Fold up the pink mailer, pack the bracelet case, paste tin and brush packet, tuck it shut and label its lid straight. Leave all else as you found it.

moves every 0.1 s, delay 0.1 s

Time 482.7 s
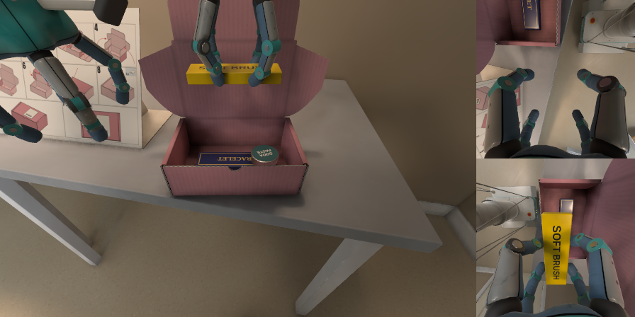C542 R495526320500600502570499572050t500470623i533500623m500533623r470500623e563473302 L450529303500599514573510432087t500550623i550500623m500450623r450500623e381477279 E498542

R482550517i489497497m502492498r507497498
R491552516499500501500i489497497m502493498r507497498 L500498499
R497552512i489497497m502493498r507497498
R499545508i489497497m502493499r507497499
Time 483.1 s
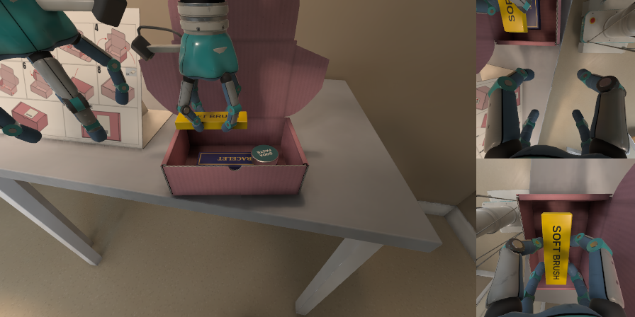C542 R488549327500600499570501571050t500470623i533500623m500533623r470500623e553485299 L450529303500599514573510432087t500550623i550500623m500450623r450500623e380477279 E498542

R500533503i489497497m502493499r507497498
R500521500i489497497m502493499r508497498
R500517499i489497497m502492498r508497498
R500513499t500504499i494498498m501496499r504498499 L500499499
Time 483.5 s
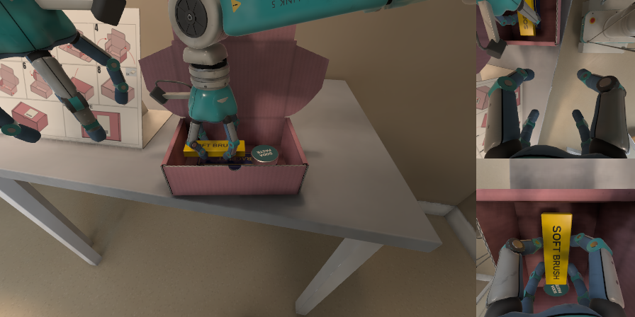C542 R488563328500600500570500572050t500470623i533500623m500534623r470500623e550491297 L450529303500599514573510432087t500550623i550500623m500450623r450500623e380477279 E498542

R500506499t500501500i499500500m500499500r501500500
Rt500499500i501500500m500501500r499500500
Rt500497500i502500500m500503500r497500500
Rt500496500i503500500m500504500r496500500
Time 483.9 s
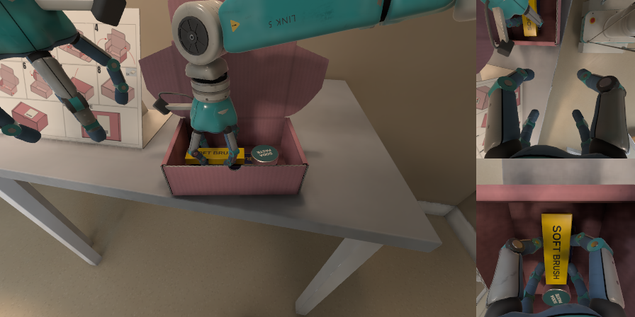C542 R488566328500600500570500572052t500469623i535500623m500535623r468500623e550492296 L450529303500599514573510432087t500550623i550500623m500450623r450500623e380477279 E498542

Rt500492500i507500500m500507500r492500500
Rt500490500i508500500m500508500r491500500
Rt500493500i504500500m500504500r493500500
Rm500501500
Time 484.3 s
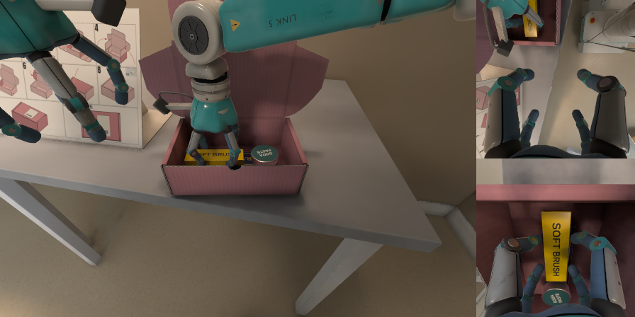C542 R488566328500600500570500572068t500460623i541500623m500542623r461500623e550492296 L450529303500599514573510432087t500550623i550500623m500450623r450500623e380477279 E498542

hold
hold
hold
R500493499
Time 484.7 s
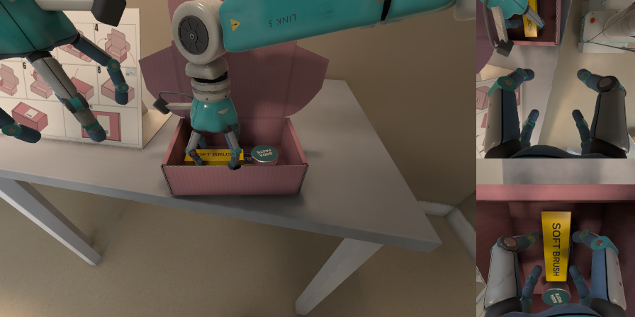C542 R488566328500600500570500572070t500458623i542500623m500542623r459500623e550492296 L450529303500599514573510432087t500550623i550500623m500450623r450500623e380477279 E498542

R500481498
R500468498
R501457497
R503451495
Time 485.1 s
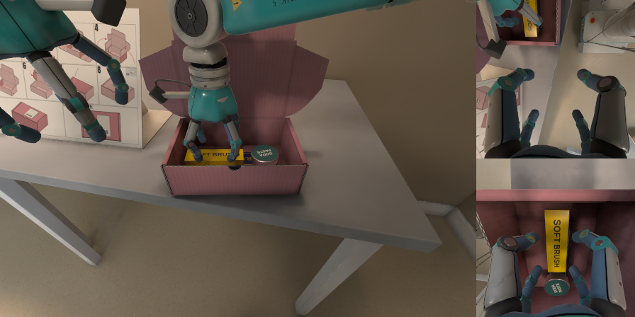C542 R488556328500600500570500572070t500458623i542500623m500542623r458500623e553486299 L450529303500599514573510432087t500550623i550500623m500450623r450500623e380477278 E498542

R508450491
R516456485
R526467477
R536477475501500499500e543492502
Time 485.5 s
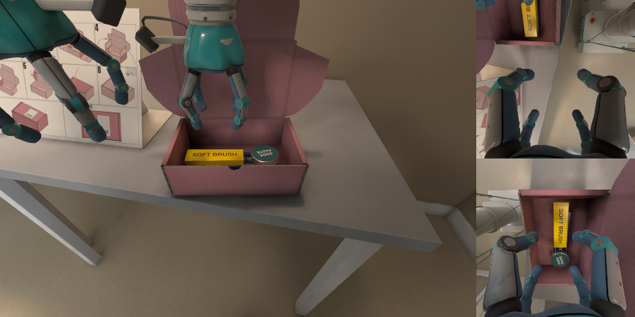C542 R493537323499600500570500572070t500458623i542500623m500542623r458500623e564476302 L450529303500599514573510432087t500550623i550500623m500450623r450500623e380477278 E498542

R545483482503499500500
R550485489504499500500
R552486492505499500500
R552486492505499500500
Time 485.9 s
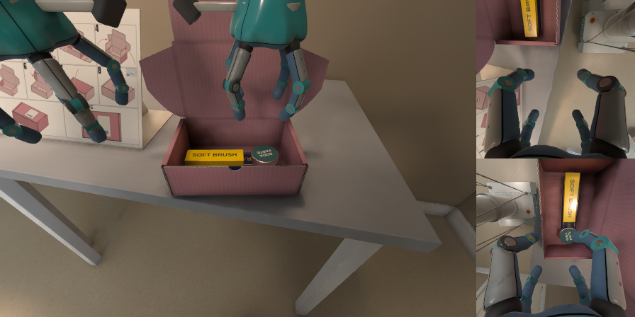C542 R513530316500600505569497572070t500458623i542500623m500542623r458500623e587472300 L450529303500599514573510432087t500550623i550500623m500450623r450500623e380477278 E498542

R551486492505499500500
R546487493504499500500
R538490494503499499500
R526493496502499499500
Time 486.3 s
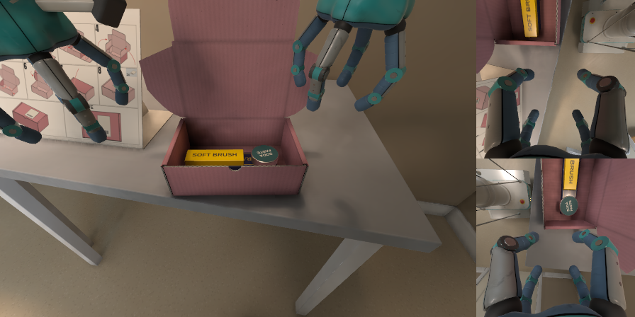C542 R534525314499599512568492573070t500458623i542500623m500542623r458500623e606468293 L450529303500599514573510432087t500550623i550500623m500450623r450500623e380477279 E498542

R512496498
R503498499
hold
hold
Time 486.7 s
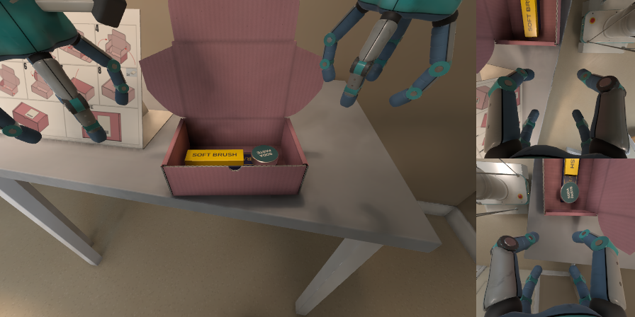C542 R539524313499599513568490573070t500458623i542500623m500542623r458500623e609467291 L450529303500599514573510432087t500550623i550500623m500450623r450500623e380477278 E498542

R501494505500511501500t500508500i492500500m500492500r508500500 L501492508500489498500t500492500i493500500m500507500r507500500
R503490510500521503500t500505500i496500500m500496500r503500500 L502485518500478497500t500488500i488500500m500511500r512500500
R503488513500525504500t500505499i492500499m500492499r508500499 L503483522500474497500t500488500m500511500
R503489513500525504500t500503500i497500500m500497500r503500500 L503483523501473497500t500489500i488500500m500512500r512500500
